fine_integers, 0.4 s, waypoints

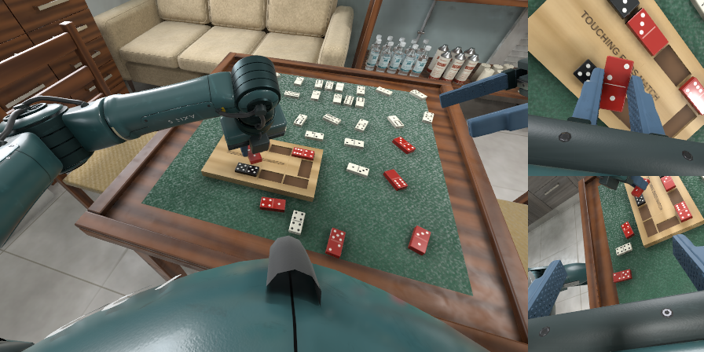R 390 -229 263, 6 85 -52, 92 -25 -29, 110. L 486 65 79, 37 10 -92, 40 -91 6, 26. Base. Head 5 50. Camera 106 7 445, 64 6 -77, 9 -100 0
39009,-22925,26299,-18617,-12040,-7477,11000,48570,6545,7868,-29920,-6430,-6043,2573,0,0,0,866,8768

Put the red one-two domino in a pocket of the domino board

39006,-22927,26303,-18611,-12039,-7482,11000,46886,1508,7687,-26869,-12769,-5896,1592,-19,21,0,845,8739
